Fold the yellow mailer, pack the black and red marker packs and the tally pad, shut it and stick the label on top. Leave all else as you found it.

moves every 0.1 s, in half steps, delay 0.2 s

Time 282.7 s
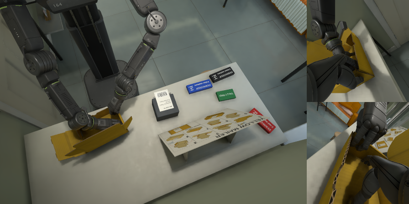C568 R448744313503600500599497515081t510471591i517606593m503607593r489609590l474603572e390663358 L459733331511598486575501566004t512470603i520455603m503451602r491464547l482465542e509655405

Rt503501501i500501499
L497512499
R498506501 L497504499502498499500
Rt503502502 L497498499502496499500t505471485i497509496m502510496
Rt502503503i500499501 L497496499t504475489i498508497m501509496
Rt502505504i500498501m500499501 L497496499t501488496i499504499m500504499
Lt499500500i501501500m499500500
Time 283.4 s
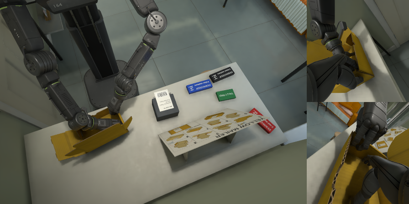C568 R449744313503600500599497515081t511470590i517607592m504608593r489609590l474603572e390663358 L459733332512598487575500567004t512470603i519454603m505451603r491464547l482465542e510656406

Lt500501499i501500499m499499499
Lt500500499i501499499m499499499
hold
Rm499498501 Lt500500499i500498500m499498500
L498496501t500502500i500497501m499496501
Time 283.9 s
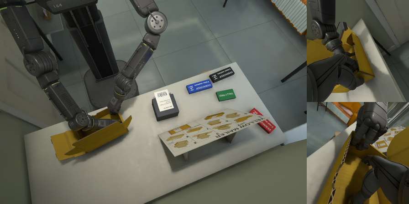C568 R449744312503600500599497515081t512470590i517605593m504608593r489609590l474603572e390663358 L459733331512598487574500567009t512473603i520454603m503450603r491464547l482465542e510655406

L498492501t500502500m500497501
Ri500499501 L498474501t500502500i500498500m501500500
L498454501
L509446495506504504500t500506501i500492501m501495501r500500503l500501502
L526452489513512509500t501503501i500494502m501496502r500502505l501502503
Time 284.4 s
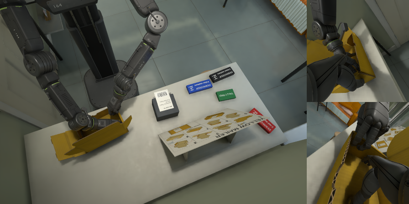C568 R449744312503600500599497515081t512470590i517605593m504608593r489609590l474603572e390663358 L459730331512598487574500567014t512476603i520450603m503447603r491464547l482465542e511654406

L542460481521518514500t501507501i500489502m501491502r500503504l500502505
L551466477522522518500t501507501i500490501m501491501r500501504l500501503
Rt501504504i501500500 L540474482517518516500m501493500r500501504
Rm499499501 L520484490t500504500r500500503l501500501
Ll501500501
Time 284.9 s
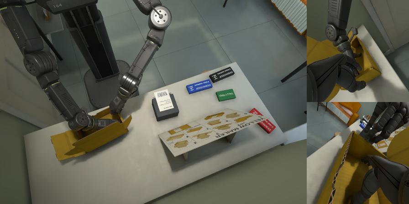C568 R449744312503600500599497515081t512470590i517605593m504608593r489609590l474603572e390663358 L465721329505600496580498560032t513483604i520439605m504438605r492466552l482467547e514647403

Lr500500501l500500501
Ll500500502
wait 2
L500502500
hold
L500502500
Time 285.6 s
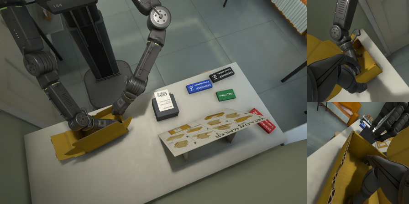C568 R449744312503600500599497515081t512470591i518606593m504608593r489609590l474603572e390663358 L467719328500600500583500556039t513487604i520435605m505435605r492466556l482467550e513647402

hold
Rt500504503
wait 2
R493498504t501506504i500499501m500498501r500497502l501498502
R490490503t501513508i499494503m500495502r500494504l502496504
R489482501t501524513i499489506m500492504
R486478498501502497500t501531513i499485506m500491503r500496503l501497503
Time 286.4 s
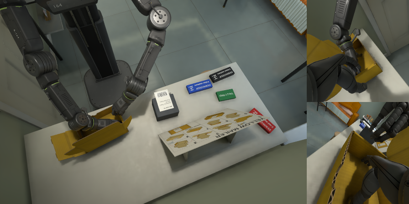C568 R448744312503600501599497515081t512472592i518604594m504606594r489606592l475601574e388664358 L468720327500600500583500556039t513487604i520435605m505435605r492466556l482467550e513647402

R471480492499508498500t501529511i500488505m500493503
R454484485500514500500t501522507r500498502l500498502e439506490
R444488477499518503500t501515503i500496501m500497501r500497502l500498502
R440490474501518502500t500510500i500497501m500497502r500496502l500497503
R443492475501518502500t500509499i500495502m500495503r500495503l500496504
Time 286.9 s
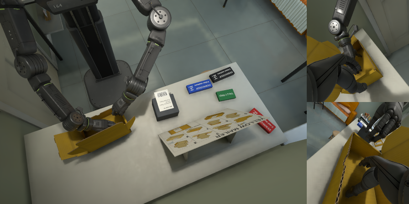C568 R443740310502600500599498510076t514504606i517588601m504597598r489601596l476598578e379665357 L468720327500600500583500556039t513487604i520435605m505435605r492466556l482467550e513647402

R449494479501516502500t500516499i500485506m500486507r500492505l500493506
R464502487499510503500t500515499r500492504l500493505
R481512494t499473497i501508500m500506500r500497502l500498501
R496520500t499467498m500506501r500497501l500498502
R499524503t499475499i500506499m500497501r500492501l500494504
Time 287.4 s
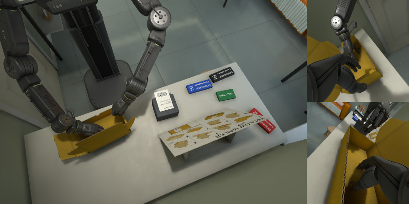C568 R432740305500600500600500499044t514523605i517575607m504584605r489592601l476589585e368666356 L467720327500600500583500556039t513487604i520435605m505435605r492466556l482467550e513647402

Rt499480496i500502500m500497502r500497501l500497502
R490520503t500484495i500502500m500500501r500501500l500501500
Rt500486495i500503499l500502499
Rt500491496m499498502r500502500
Rt500499500m499500501
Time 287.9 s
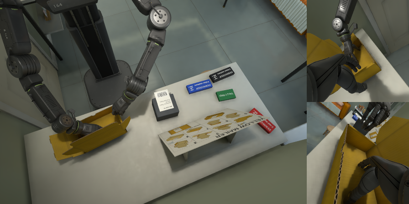C568 R432741304502600499600498499081t513485602i518589604m504593603r489589602l476588586e371666357 L467720328500600500583500556039t513487604i520435605m505435605r492466556l482467550e513648402

Rt500512504i500496501m499497501 L504500500501498502500t500503500i499497500m500497500
Rt500518506i500493502m499495501 L518496504499488503500t500505500i499495500m500495500
Rt500519505 L536492509498478505500t500502500i500497500m500498500e532488524
Rt500518505i500493502 L547488512496468506500t500506500i500494500m500494500
R500514504t500515504i499494502 L554488513496466506500t500502500i500498500m500498500
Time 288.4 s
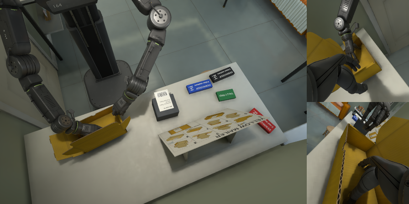C568 R432741304502600499600498499081t512486602i518589604m505594603r489590602l476588586e370666357 L470719328499600499579501561046t512490604i520431605m505431605r492466556l482467550e515647404

Rt501521505i499491503m499493503 L554488513497464508500t500507500i500493500m500493500
Rt501527505i499488503m499491503 L552490514497464508500t500502500i500498500m500498500
Rt501524504i500490502m499492502 L552490514497464508500t500507500i500493500m500493500
Rt501517503i500494501m499493502 L551490512496466506500t500503500i500498500m500498500
Rt501511502i500497501m499494502 L552490505496468506500t500507500i500493500m500493500
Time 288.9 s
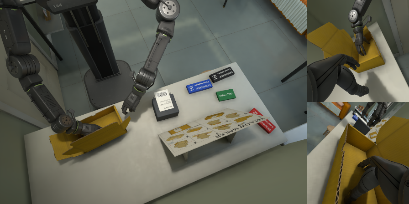C568 R432741304501600499600499499081t512492604i517585605m504593603r489590602l476588586e371666356 L481717331494600496560507580059t512496605i520424605m505425605r492466556l482467550e524644412

Rt501507502i500498501 L554492491497474508500t500511499i500493500m500489500
Rt501505501i500499500m499495502 L558498455497488508500t500511499i500493500m500489500
Rt501503501i500501500m499496502 L555502418498502510500i500493499m500493500
Rt501502501 L523504399497516508500
Rt501502501i500502499 L483504405499522507500
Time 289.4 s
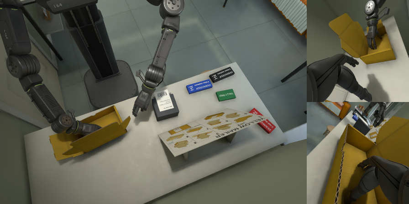C568 R433741304501600499600499499081t512491604i517585606m504592603r489590602l476588586e371666356 L492715328490599493546511588080t512509604i520414605m505412605r492466556l482467550e527643416

Rt501504501 L459502454497518504500
Rt501503501 L454502507e498498496
Rt501502501i500503499m499498502 L456502542499498498500
Rt500505502i500501500m499497502 L454502550499492498500
Rt500506502m499496502 L447504541499482498500
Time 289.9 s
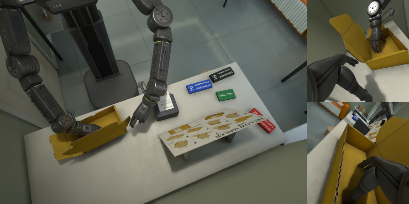C568 R433741304502600499600498499081t512490603i517585606m504591604r489590602l476588586e370666357 L489716317485599493555514582080t512510603i520412605m505411605r492466556l482467550e515649405

Rt501504502i500501500m499497502 L439504531499474498500
Rt501503501i500502500 L436504524497468499500
Rt501502500 L434502516496466500500
Rt501503501 L437500503492462497500i502498499
Rt501502501 L441500490489458496500i502497499
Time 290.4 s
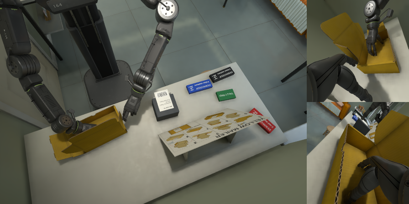C568 R433741304502600499600498499081t512490603i517586605m504592604r489590602l476588586e371666357 L475717325489599489539514591080t512511603i519412605m505411605r492466556l482467550e521644409

Ri500501500 L444502479488456495500
Rt501501501 L449502470487456496500i502495498
Ri500501500m499498502 L457504464488456495500
L464504455489458496500i499498499
L476504445492462497500i499499499m502497499
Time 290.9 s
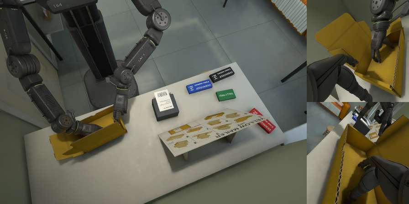C568 R433741304502600499600498499081t512490603i517587605m504591604r489590602l476588586e371666357 L464717321496598479509521597080t512510603i521412605m504413606r492466556l482467550e510662412

Rt501500500m499498501 L487502435494468496500m502496499
L495502446496476497500
L500502469i500497499m502495499
Ri500501500
Lm501494499
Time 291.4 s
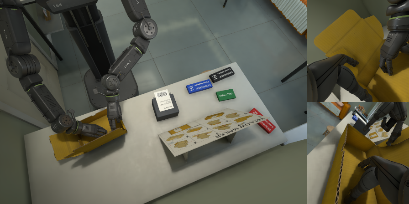C568 R433741304502600499600498499081t512490603i517587605m504592604r489590602l476588586e371666357 L460717310503597475488526596080t512510603i520414605m506413606r492466556l482467550e497666406

hold
L501502497m500493498
Lm499493498
Lm499492498
hold
L504502507500504500500
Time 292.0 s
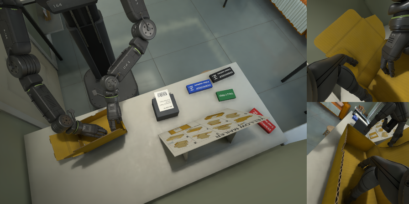C568 R433741304502600499600498499081t512490603i517587605m504592603r489590602l476588586e371666357 L460717310503597474488526596080t512510603i520412605m506412605r492466556l482467550e496667406

L506502538503514501500m500492499e540494522
L503500568507522501500
L493492589513520500500m499496499
L482486597516512501500m499499500
L469484599513500500500m499501500
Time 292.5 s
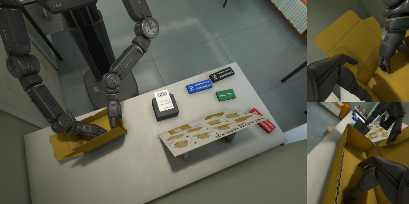C568 R433741304502600499600498499081t512490603i517587605m504592603r489590602l476588586e371666357 L460717317501597476496524597080t512510603i520412605m506405604r492466556l482467550e504666411

L466486589509492500500m500503501e514514537
L476492559m500505501
L489496528503494501500
hold
hold
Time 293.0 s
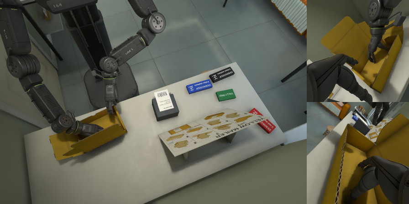C568 R433741304502600499600498499081t512490603i517587605m504592603r489590602l476588586e371666357 L455714334501598482495519598080t512511603i520412605m505408605r492466556l482467550e508668418

hold
hold
L499502498
hold
hold
L500502500
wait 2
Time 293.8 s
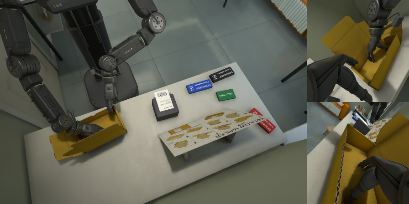C568 R433741304502600499600498499081t512490603i517587605m504591603r489590602l476588586e371666357 L455714335501598482494518598080t512511603i520412605m505410605r492466556l482467550e508668418

hold
R496514504
R498512505 L503500501
R511510512502502504500 L517500507500502500500
R527512522502504504500 L532500515
R539512529 L545500522500504500500
R547512535 L548500525
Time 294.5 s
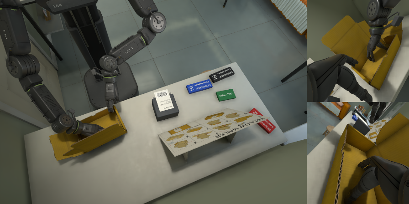C568 R434741305502600499600498497081t511489603i517587605m503588604r489590602l476588586e370666357 L457714336501598482495518598080t512511603i520412605m505410605r492466556l482467550e510667420

R547512535500502504500 L550500524500504500500
R547512535 L550500524
R547512535502504504500 L550500524500504500500
R547512535 L548500525e537476528
R547512535503504505500 L548500523500504500500
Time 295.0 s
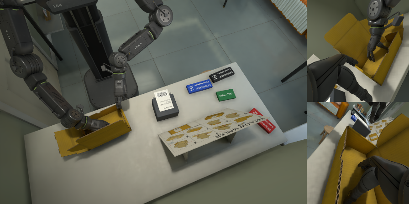C568 R444741311502600499600498495081t511488602i517587605m502590604r489590602l476588586e373668359 L468714341500598482498518598080t512511603i520412605m505410605r492466556l482467550e518664428

R546510533 L550500524
R546512533 L550500524502504499500
R543512532500502504500 L548500523
R531512525 L532500515500502500500
L515500508
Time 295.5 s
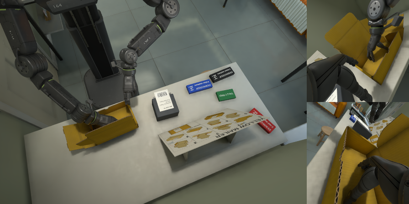C568 R454741316502600499600498492081t512488602i517587605m501589604r489590602l476588586e378669360 L478714346500598483500517598080t512511603i520412605m505410605r492466556l482467550e525659434

R505512511503498505500
hold
hold
hold
R496512506
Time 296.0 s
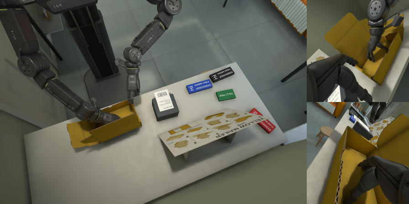C568 R456741318502600499600498492081t512488602i517587605m501589604r489590602l476588586e379669361 L480714347500598482500518598080t512511603i520412605m505410605r492466556l482467550e526658436

R495512507 L497500504 B501502499
R494512510 L496500504 B503504497
R492512511 L492502506500498500500 B504506496
R492512511503496505500 L492502506 B504507495
R488512513 L488502511 B505508495
R488512515502496504500 L486500512500498500500 B506509494
R486512516500496504500 L484500513500496500500 B507510493
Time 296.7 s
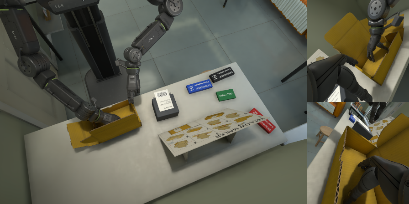C568 R456741318502600499600498491081t512488602i517587605m502589604r489590602l476588586e379670361 L481714347500598482501518598080t512511603i520412605m505410605r492466556l482467550e529659434

R486512516500494504500e487498497 L482500514 B507511492
R484512517 L481500516500496500500 B507512491
R484512517503494505500 L480500517500496500500 B508513491
R482512518 L480500517500494500500 B509514491
R482512518503494505500 L478500518 B509514491
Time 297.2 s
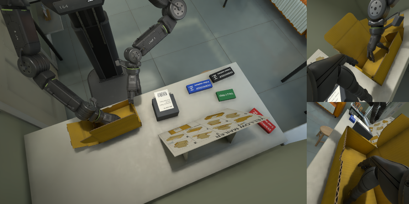C568 R456741318502600499600498491081t512488602i517587605m502589604r489590602l476588586e378670361 L481714347500598482501518598080t512511603i520412605m505410605r492466556l482467550e533661431

R482512518503494505500 L478502518500496500500 B509514490
R480512519503494505500 L478500518500496500500 B509515490
R480512519502494504500 L478500518500494500500 B509515490
R482512518 L478500518 B509514490
R483512520503494505500 L478500518500496500500 B509513491
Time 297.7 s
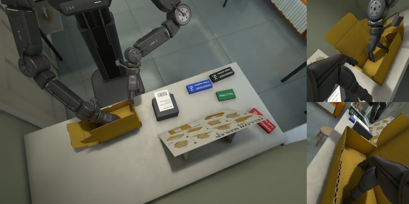C568 R456741318502600499600498491081t513488602i517587605m502588604r489590602l476588586e379670361 L481714347500598482501518598080t512511603i520412605m505410605r492466556l482467550e538664426

R482512518 L478500518502496499500e491508496 B508513491
R484512517503494505500 L481500516502496499500 B507512492
R486512516 L482498514500496500500 B507511492
R486512516 L482500514 B507510493
R488512515500496504500 L484500513500496500500 B506510494
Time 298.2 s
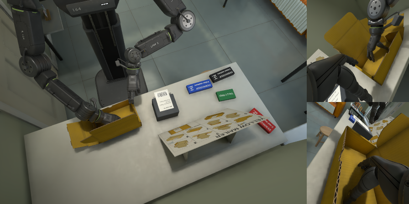C568 R456741318502600499600498491081t513488602i517587605m502588604r489590602l476588586e379671362 L481714347500598483501517598080t512511603i520412605m505410605r492466556l482467550e543666421

R488512513 L488500511 B505508495
R490512512503496505500 L489500510 B504507495
R494512510 L490500507 B503505496
R496512509 L494500505 B502504497
R497512508 L497500504500498500500
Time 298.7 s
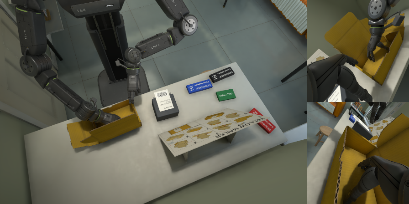C568 R456741318502600499600498491081t512488602i517587605m502588604r489590602l476588586e380671362 L481714347500598483501517598080t512511603i520412605m505410605r492466556l482467550e546668417

hold
hold
hold
R475468495501500502500
R452434489500502504500
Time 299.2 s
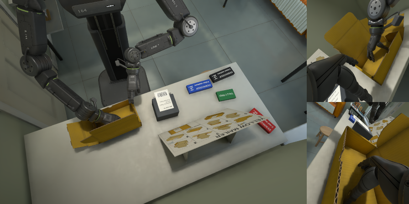C568 R456741318502600499600498491081t512488602i517587605m502589604r489590602l476588586e380671363 L481714347500598483501517598080t512511603i520412605m505410605r492466556l482467550e546669416

R453394488500502504500
R468380498502502504500t500501501m501498501r500498500l500499500
R461394511500506500500
R437420518501514497500t500503501i500498500m500497500r500498500l500499500 L498500501500502500500
R406452527499522494500t500504501m500499500r500498500l500499501 L487498487504516500500
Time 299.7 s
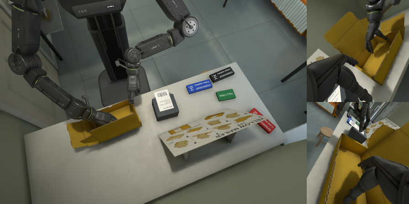C568 R449724316500600499599500490081t513491604i517587605m503589605r489589602l477586586e367664361 L481714347500598483501517598080t512511603i520412605m505410605r492466556l482467550e546669417

R384470532498528492500t500512502i500495501m500497500r500496500l500497502 L472496472508530498500
R370482536498530492500t500502500i500500499m500497500l500501500 L461496459513540498500
R367484538500530491500t500508501i500501500r500495500l500497502 L457496455513544498500
R369484537500530491500t500498499i501506498r500499500l500502499 L459500449513544498500
R372488535498530492500t500501499i501503498m500495500r500496500l500498501 L461508446513546498500
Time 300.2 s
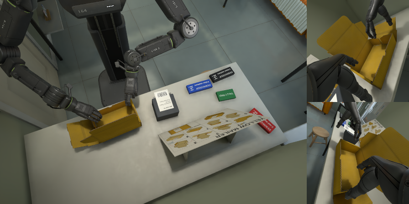C568 R427715322505600497596495472071t513498605i517579607m504584605r490584602l477586587e342655373 L476714342499599488518512598080t512511603i520412605m505410605r492466556l482467550e545666408

R381500522498536492500i500501499l500497502 L463518436512546496500
R392514508497540495500t500503500i500499499m500495500r500496500l500495502 L465530430512544496500
R399524495497544495500t500504500i500499499m500499500 L472548436507536496500e455476429
R408526491497544495500t500515500m500497500l500498501 L480570447505528497500
R436518494498530496500t500501500i500508498m500498500r500498500l500499500 L489594470
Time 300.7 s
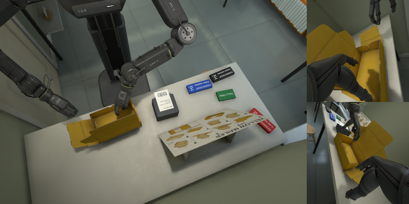C568 R403714327510599494586489450066t513500604i517578607m504579605r490579602l477581589e329641384 L468717330499600497547503588080t512511603i520412605m505410605r492466556l482467550e540661395

Rt500497500i500504498 L496610488500508500500
R493502504498504501500t500498500i500501499m500499500 L501596502
Rt501515499m500496499l499501500 L503570505
Rt500498500i500508498m500499500 L504546504
Ri501505498m500501500 L502534504
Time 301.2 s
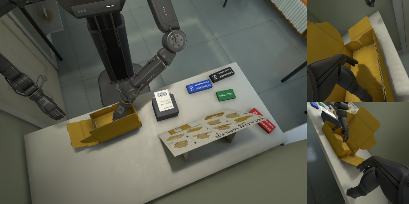C568 R390718325511599491574486434060t513505605i517577607m504577605r490577602l477577590e325636388 L465736323500600500559500581080t512511603i520412605m505410605r492466556l482467550e530663389

Rt499494500i500502499m500501500 L502522504
Rt500496499i500499498m500501500 Lm500500501
Ri500501498
Lm501500502
Rt500499500i500500499 Lt501499500
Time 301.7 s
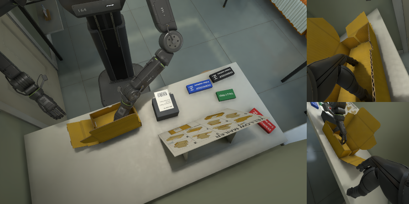C568 R390718326511599490574486434059t513504604i517577607m504576605r490577602l476578591e325636388 L465741323499600498559503581080t512511603i520412605m505410604r492466556l482467550e527666390

hold
Lt501498501
R501500497 Lm500499502
R503500496
hold
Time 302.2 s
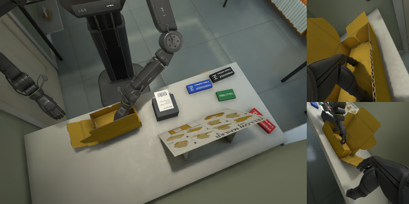C568 R390718326510599490574486434061t513503604i517577605m504576605r490577602l476578591e325636388 L465741323499600497558503581080t512512603i520412605m505411604r492466556l482467550e527666390

Lt501497501
Lm500498502
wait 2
Rt500499500
Rt500497500i501504500m500502500r500494499l501498501
Rt500492500i502507500m501507500r500478493l502483503
Rt500489499i502508500m501511500r501462475l505462493 Lt502497501
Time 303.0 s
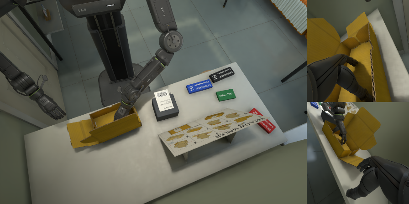C568 R391718325510599490574486434062t513502604i517577605m504576605r490577602l476578591e326637388 L465741323498600497559504581080t512511603i520412605m505411605r492466556l482467550e528666390

Rt500491499i502508499m501511500r502466459l505457470
Ri501505499r502481466l503476460 Lm500497502
Rm501503500l501494471 Lm500497501
Rt500499500r500500495l499501487
Rr500500496l500501495
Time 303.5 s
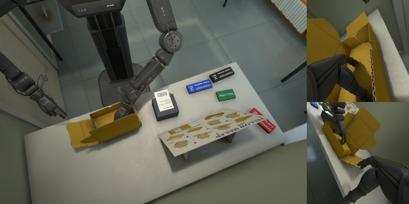C568 R391718325510599490574486434081t512490603i520589604m505589605r492533561l482532558e326637388 L465741323498600497559504581080t513511603i520412605m505411606r492466556l482467550e528666390

R498506492t500504501i500496501m500495500r500501496 L502520504
R494514479t500512503r500500497l501500498 Lt501497500
R490522467t500501501m500499500r500500499l501500500
R487526462t500503500i500495500m500496500
R487528462t500502499i500493500m500490500 Lt502497501
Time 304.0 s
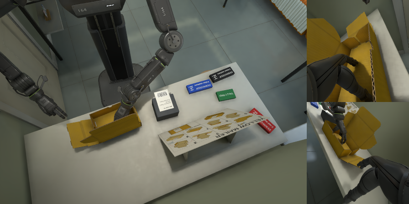C568 R390719324510599490574486434079t513494605i520585605m505586605r492534555l482533550e326637387 L465741323498600497559504581080t513510603i520412605m505410606r492466556l482467550e528666390

R487528462t500504500i500496500m500490500 Lt501497501
R490526458t500508500i500496500m500490500 Lt501496501
R493524454t500505500i500496500m500495500
R507520438t500504500i500496500m500496500e531538473 Lm500497500
R528512418t500504500i500496500
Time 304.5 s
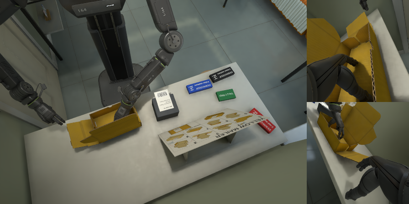C568 R387725315511599491574486434061t513502605i520578606m505574605r492534555l483533550e330644383 L465741323498600497559504581080t513510603i520412605m506410605r492466556l482467550e528666390

R547504420t500502500i500499500m500499500
R555498450t500511500i500495500m500494499r500500499l500500499
R553490485499494498500t500501500i500498500m500499500r500501500l499500500
R547478505496482496500t500506500i500496500m500497500 Lm499498501
R541470511494470492500t500497500i500500499m500503500r500500501
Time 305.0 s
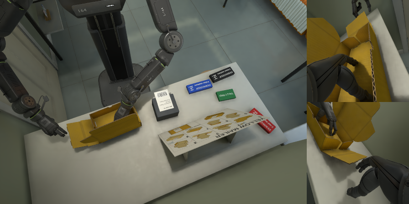C568 R395727302511599491574486435048t513510605i520572606m505569605r492534555l482533550e339651375 L465741323499600497559503581080t513510603i520412605m506410605r492466556l482467550e528666390

R542468512493462490500i500501500l501500500
R547470514493460486500
R554474513492460484500 Lm499498502
R558480513493462481500
R563484513493466481500
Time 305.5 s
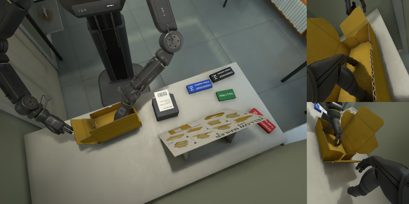C568 R404721304518598490585479452051t512508605i520571605m505571605r492534556l482533550e340653375 L465741323499600497559503581080t513510603i520412605m505410605r492466556l482467550e528666390

R566490511494468479500i501500500
R571494511493470477500
R572500510495468478500e552536483
R574508509497466481500e561532474
R568518506497470477500t500498500i500504500m500503501
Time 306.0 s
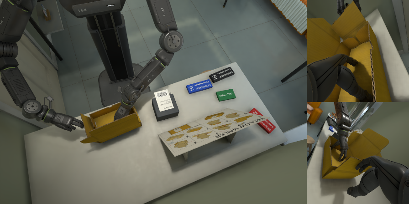C568 R419717307537592491590462479051t512507605i520571606m505571605r492534556l482533550e349662373 L465741323499600497559503581080t513510603i520412605m505410605r492466556l482467550e528666390

R556532505495482469500m500503501
R544536507499490476500t500500499i500505500m500499500
R534532505500494500500t500501500i500505500 Lt500496500
R524520503502494517500m500498500
Ri500503499 Lm499498500
